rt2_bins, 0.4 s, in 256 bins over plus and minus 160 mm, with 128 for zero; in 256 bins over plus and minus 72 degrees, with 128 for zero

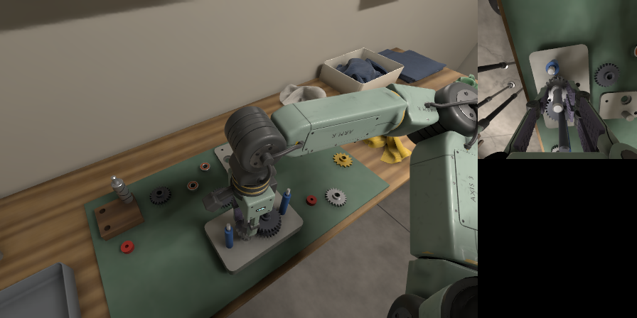R 551 79 951, 0 0 -100, 98 -17 0, 31. Base. Camera 369 227 1421, 54 -37 -75, -55 -83 1

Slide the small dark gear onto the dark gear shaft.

0 128 128 142 128 128 128 188 128 128 128
